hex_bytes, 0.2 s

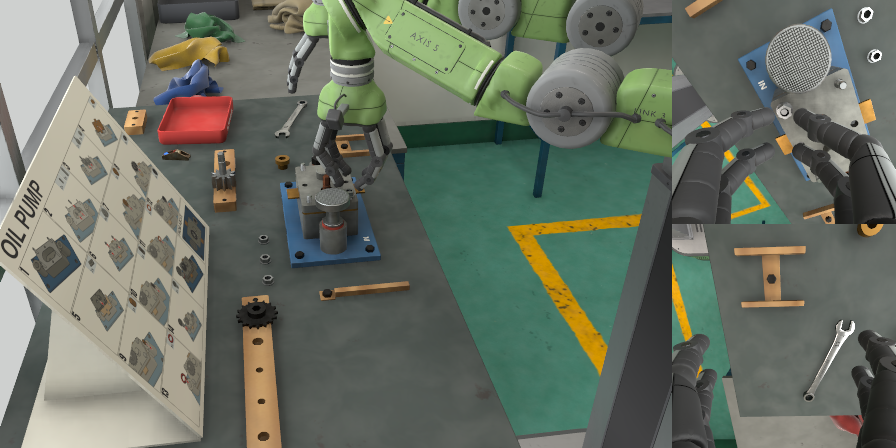R -19 495 1274, 0 100 0, -99 0 -13, 126, tips 18 -74 147, 18 74 146, -18 74 147, -18 -75 147. L 17 505 921, 0 100 0, -94 0 33, 16, tips 18 16 147, 18 -16 146, -18 -16 146, -18 16 147. Base. Camera 606, -1 54 84, 100 2 0

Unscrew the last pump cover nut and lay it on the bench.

80080080080080080000080080080080080080080080080080080080080D7C78117EB7F1BE5DE4800800800800800800800800800800800800800800800
